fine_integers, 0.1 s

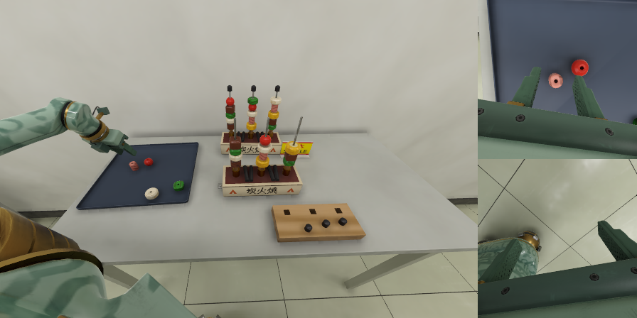R 368 -434 598, 0 0 -100, 0 -100 0, 110. L 377 649 890, 37 14 -92, 37 -93 0, 47. Base. Head 30 42. Camera 183 42 1277, 64 37 -67, 50 -87 0
36826,-43387,59764,31405,20,-9,11000,37722,64913,89042,-29559,-5689,-6071,4687,0,0,0,5210,7322

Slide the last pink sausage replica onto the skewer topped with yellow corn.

36835,-43399,59744,31405,21,-4,11000,37651,64667,87126,-29943,-4412,-6123,4687,4,-7,-3,5210,7322
